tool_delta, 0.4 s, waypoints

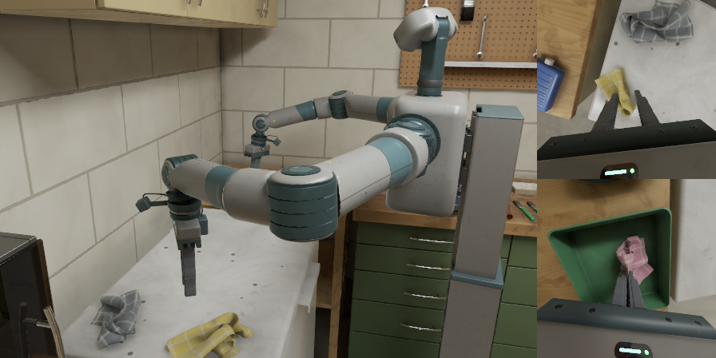R -64 593 1821, -14 99 -3, -53 -10 -84, 3. L -173 523 866, 0 100 0, -28 0 96, 39. Base. Camera 665, 0 30 95, 100 -1 0

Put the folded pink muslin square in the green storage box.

R493471519479499507498 L500499500501500501500 B500500500
